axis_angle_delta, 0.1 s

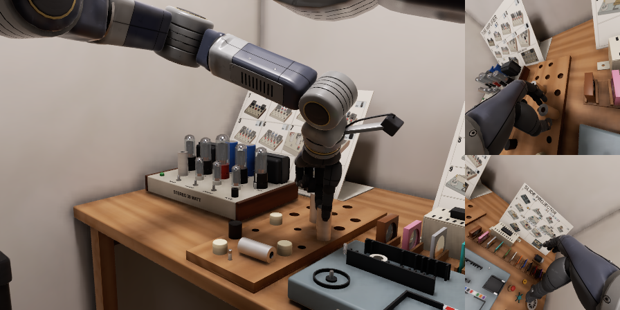R 481 -314 332, 0 0 -100, 100 0 0, 96, tips 15 -12 123, 21 106 124, 4 106 125, -13 107 122, -28 104 102. L 513 38 77, 0 0 -100, -80 -60 0, 36, tips 15 -22 124, 24 -72 126, 7 -72 126, -10 -40 66, -22 -39 60. Base. Camera -147 -355 342, 71 67 -22, 69 -73 0

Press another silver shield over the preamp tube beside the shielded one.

right position: 0.0 0.0 0.0
left position: 0.0 0.0 0.0; gripper: 2.7; thumb: 0.0 -0.4 0.0; index: 0.0 0.6 0.0; middle: 0.0 0.5 0.0; ring: 0.0 0.0 0.0; little: 0.0 -0.1 0.0
base: 0.0 0.0 0.0
